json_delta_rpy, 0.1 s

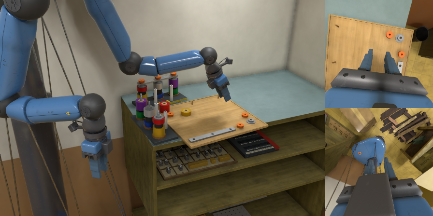R 239 -239 124, 0 0 -100, -15 -99 0, 30. L 590 395 115, 35 25 -90, 59 -81 0, 35. Base. Camera 623 -1095 808, -19 87 -46, 98 20 -1

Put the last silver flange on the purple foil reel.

{"left": {"position": {"x": 18.0, "y": 8.6, "z": -10.7}, "rotation": {"roll": 0.1, "pitch": -0.5, "yaw": -0.5}}}
